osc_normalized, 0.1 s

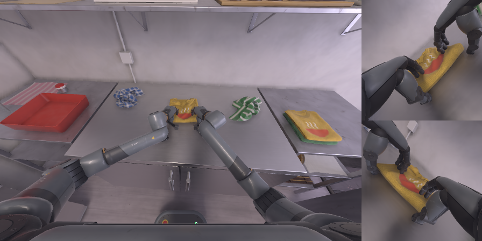R 632 -95 28, 29 9 -95, 91 28 30, 57, tips 17 10 124, 27 84 125, 6 84 125, -16 85 121. L 635 45 29, 31 -8 -95, -90 29 -32, 57, tips 17 -10 124, 27 -83 125, 6 -84 124, -16 -84 121. Base. Head 0 49. Camera 127 0 583, 66 0 -75, 0 -100 0

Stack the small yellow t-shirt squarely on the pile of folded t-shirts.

[0.007, 0.001, -0.006, 0.003, -0.016, 0.000, -0.02, 0.000, 0.006, 0.000, 0.000, -0.006, 0.000, 0.000, -0.008, 0.000, 0.000, -0.009, 0.000, 0.004, -0.002, -0.007, -0.002, -0.010, -0.001, -0.02, 0.000, -0.008, 0.000, 0.000, 0.006, 0.000, 0.000, 0.008, -0.002, 0.000, 0.008, 0.000, 0.000, 0.000, 0.000, 0.000, 0.000]
